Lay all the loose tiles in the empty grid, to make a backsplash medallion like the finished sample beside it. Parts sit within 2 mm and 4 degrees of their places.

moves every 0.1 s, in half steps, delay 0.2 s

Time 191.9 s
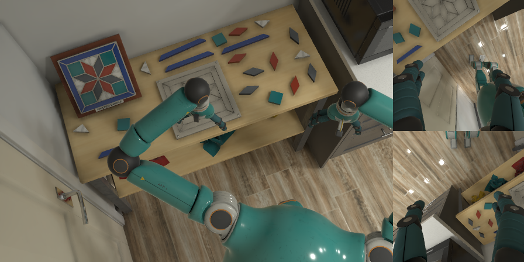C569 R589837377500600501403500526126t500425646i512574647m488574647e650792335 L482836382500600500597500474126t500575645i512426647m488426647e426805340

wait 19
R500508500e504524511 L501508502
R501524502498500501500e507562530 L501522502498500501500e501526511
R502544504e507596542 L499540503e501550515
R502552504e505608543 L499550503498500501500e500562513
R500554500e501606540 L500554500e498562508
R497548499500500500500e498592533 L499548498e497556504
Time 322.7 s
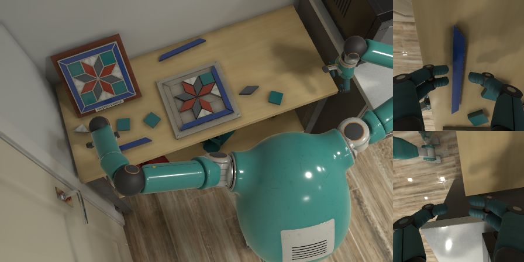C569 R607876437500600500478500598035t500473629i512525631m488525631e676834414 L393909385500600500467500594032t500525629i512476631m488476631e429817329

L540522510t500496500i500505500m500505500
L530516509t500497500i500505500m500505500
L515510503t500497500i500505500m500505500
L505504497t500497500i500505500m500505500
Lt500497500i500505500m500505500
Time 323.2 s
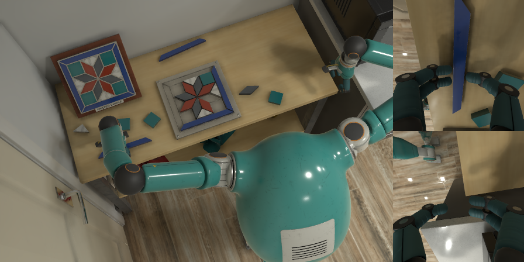C569 R607876437500600500478500598035t500473629i512525631m488525631e676834414 L401913387500600500468500595020t500520630i512483631m488483631e429816329

Lt500501500i500505500m500505500
Lt500500499i500501499m500501499
Lt500498498i500501498m500501498
Lt500496498
Lt500495498i500502499m500502499
L500498500t500496499
L500492500
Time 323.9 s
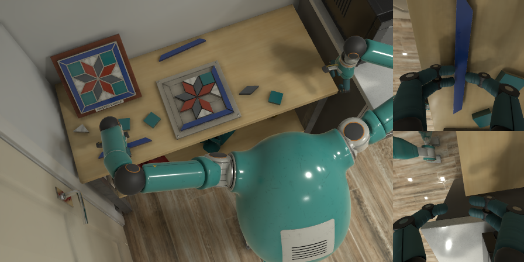C569 R607876437500600500478500598035t500473629i512525631m488525631e676834414 L401913387500600500468500595015t500518629i512486630m488486630e429816329

L500482500t500497499
L504464503501502502500t500497499i500503499m500503499
L509450504501506502500
L524448514500518500500e509494484
L541456525499534498500
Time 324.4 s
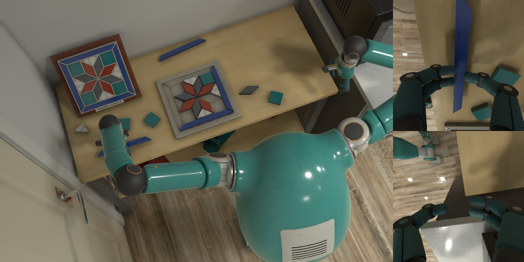C569 R607876437500600500478500598035t500473629i512525631m488525631e676834414 L402906387499600500470500595014t500518630i512487630m488487630e432814327

L566472541500554500500
L585486556500570500500
L595494569500580500500
L595498578500586500500
L593500583500588500500
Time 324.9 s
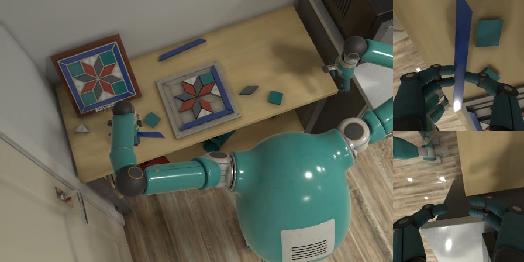C569 R607876437500600500478500598035t500473629i512525631m488525631e676834414 L420899400500600500522500598014t500518630i512487630m488487630e429817329

L591500587500588500500
L582504587500582500500
L570510582500574500500
L555518568500558500500e481590595
L539522551500544500500
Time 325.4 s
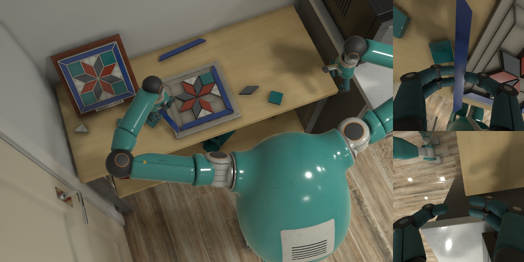C569 R607876437500600500478500598035t500473629i512525631m488525631e676834414 L442900423500600500584501554014t500518630i512487630m488487630e415841353

L523516530500526500500
L511510512502512499500
L502504504
L500500500
hold
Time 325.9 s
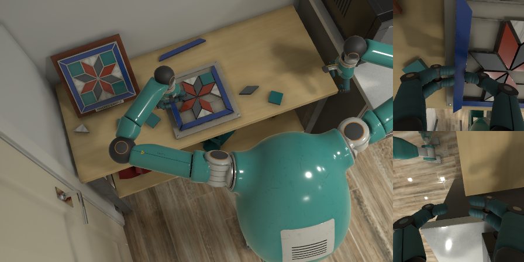C569 R607876437500600500478500598035t500473629i512525631m488525631e676834414 L448904430500600500594500534014t500518630i512487630m488487630e415850364

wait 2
L503514501
L503526501
L503526501
L500516500
L502508499
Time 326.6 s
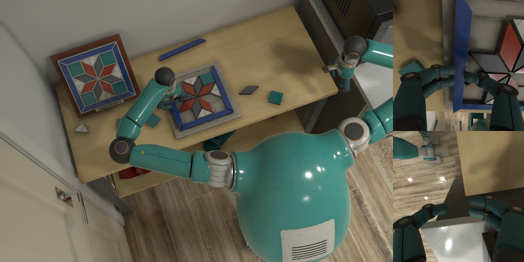C569 R607876437500600500478500598035t500473629i512525631m488525631e676834414 L449908431500600500594500534014t500518630i512487630m488487630e414851364

hold
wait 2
Lt500496498m500503499
hold
hold
L500502500t500498499i500502500m500502500
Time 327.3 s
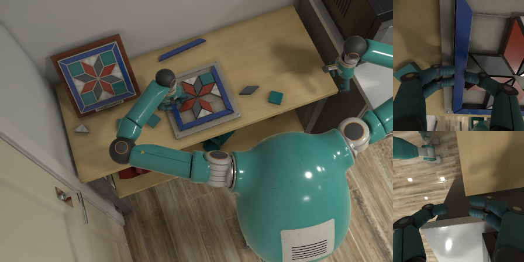C569 R607876437500600500478500598035t500473629i512525631m488525631e676834414 L449909430500600501594500534014t500518630i512487631m488487631e414851364

L500500500497500499500t500501500i500501500m500500499
L497488499497498499500t500502500i500498500m500498500
L494472497500496500500t500503500i500497500m500497500
L485464490500488500500t500507500i500490500m500491500
L472464481500478500500t500514500i500483500m500483500
